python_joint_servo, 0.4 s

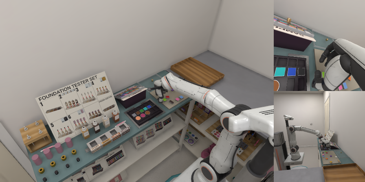R joints 7 -4 111 -36 45 24, 606 -108 48, 1 -3 -100, 87 -49 3, 17, tips 24 39 155, 24 94 157, 9 62 105, -14 58 90, -31 56 84. Torso joints 296. Base. Camera -45 585 930, 60 -46 -66, -61 -79 0
arm.servo_j([0.126, -0.064, 1.941, -0.623, 0.789, 0.426])
arm.gripper.move(0.017)
arm.move_thumb(0.024, 0.039, 0.155)
arm.move_index(0.024, 0.094, 0.157)
arm.move_middle(0.009, 0.062, 0.105)
arm.move_ring(-0.014, 0.058, 0.090)
arm.move_little(-0.031, 0.056, 0.084)
torso.move(0.296)
base.move(0.000, 0.000, 0.000)

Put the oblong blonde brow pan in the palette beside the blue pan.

arm.servo_j([0.201, 0.079, 1.785, -0.801, 0.919, 0.659])
arm.move_thumb(0.024, 0.040, 0.155)
arm.move_index(0.025, 0.093, 0.157)
arm.move_middle(0.009, 0.062, 0.104)
arm.move_ring(-0.014, 0.057, 0.094)
arm.move_little(-0.030, 0.056, 0.084)
